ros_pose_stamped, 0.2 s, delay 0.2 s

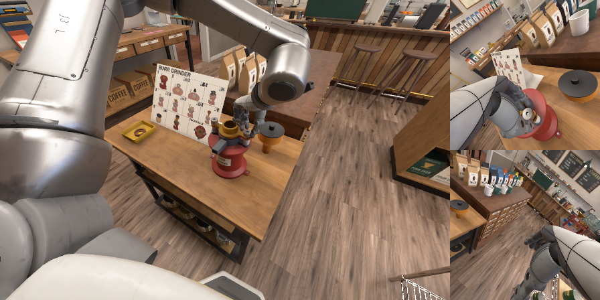R 406 -389 443, 0 0 -100, 100 0 0, 104, tips 9 -10 133, 25 112 135, 7 113 135, -11 113 131. L 532 137 220, 0 -1 -100, -58 -81 1, 29, tips 15 -28 134, 26 -73 136, 7 -73 135, -11 -44 71. Base. Head 25 45. Camera 128 32 546, 64 30 -71, 42 -91 0
right_pose: {position: {x: 0.4061, y: -0.3895, z: 0.4434}, orientation: {x: -0.707, y: -0.707, z: 0.001, w: 0.001}}
right_gripper: {position: 0.1037}
right_thumb: {thumb_x: 0.0088, thumb_y: -0.0100, thumb_z: 0.1331}
right_index: {index_x: 0.0249, index_y: 0.1122, index_z: 0.1349}
right_middle: {middle_x: 0.0065, middle_y: 0.1127, middle_z: 0.1353}
right_ring: {ring_x: -0.0114, ring_y: 0.1131, ring_z: 0.1314}
left_pose: {position: {x: 0.5325, y: 0.1366, z: 0.2202}, orientation: {x: 0.952, y: -0.306, z: 0.001, w: 0.006}}
left_gripper: {position: 0.0287}
left_thumb: {thumb_x: 0.0149, thumb_y: -0.0282, thumb_z: 0.1340}
left_index: {index_x: 0.0257, index_y: -0.0729, index_z: 0.1355}
left_middle: {middle_x: 0.0069, middle_y: -0.0733, middle_z: 0.1354}
left_ring: {ring_x: -0.0107, ring_y: -0.0435, ring_z: 0.0706}
base: {forward: 0.0000, left: 0.0000, turn_left: 0.000}
head: {pan: 0.433, tilt: 0.791}

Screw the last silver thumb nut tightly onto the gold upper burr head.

right_pose: {position: {x: 0.4064, y: -0.3892, z: 0.4436}, orientation: {x: -0.707, y: -0.707, z: 0.000, w: 0.002}}
left_pose: {position: {x: 0.5332, y: 0.1373, z: 0.2193}, orientation: {x: 0.988, y: 0.154, z: -0.001, w: 0.002}}
left_gripper: {position: 0.0284}
left_thumb: {thumb_x: 0.0150, thumb_y: -0.0281, thumb_z: 0.1340}
left_index: {index_x: 0.0256, index_y: -0.0735, index_z: 0.1355}
left_middle: {middle_x: 0.0071, middle_y: -0.0731, middle_z: 0.1354}
left_ring: {ring_x: -0.0107, ring_y: -0.0435, ring_z: 0.0715}
